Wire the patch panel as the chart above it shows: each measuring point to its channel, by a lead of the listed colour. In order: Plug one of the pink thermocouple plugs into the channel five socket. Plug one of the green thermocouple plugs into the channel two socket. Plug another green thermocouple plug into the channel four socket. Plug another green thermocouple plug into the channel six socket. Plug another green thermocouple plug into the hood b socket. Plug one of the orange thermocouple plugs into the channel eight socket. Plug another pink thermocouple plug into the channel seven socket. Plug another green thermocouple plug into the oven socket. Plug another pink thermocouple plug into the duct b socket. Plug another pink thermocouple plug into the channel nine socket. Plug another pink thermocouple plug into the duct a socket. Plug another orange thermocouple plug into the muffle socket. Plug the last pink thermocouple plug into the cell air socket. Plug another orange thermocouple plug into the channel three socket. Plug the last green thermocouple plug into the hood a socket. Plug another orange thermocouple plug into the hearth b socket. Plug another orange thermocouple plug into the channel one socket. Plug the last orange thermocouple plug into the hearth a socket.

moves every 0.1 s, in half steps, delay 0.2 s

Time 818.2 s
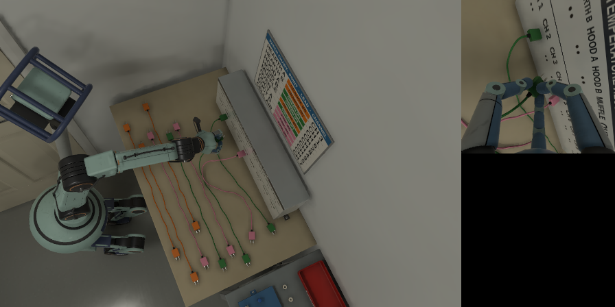C569 R515840395554571545583466455013t500481645i504502639m484512646e401780338

R532532503500526500500
R530524507500516498500
R528514509t501508496i505503503m506486495
R516508505t501505498i509506506m501490498
Rt501505498
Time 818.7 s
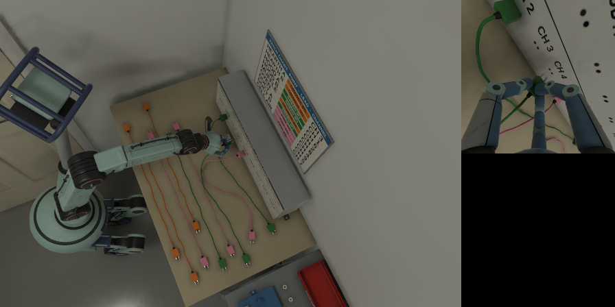C569 R524848395564571530568466435012t500481645i502501638m484513646e407782342

Rt501506498i505503503m503491497
Rt501506498m505492497
hold
R502498500
R504496498496496500500m507493496
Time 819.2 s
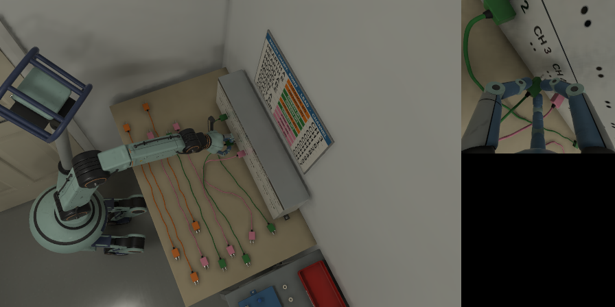C569 R526849396564571529567466434021t500480646i511507643m480511647e409783342

R508496498492494498500
R508496500494496498500
R508498504
R508500504
R508500504
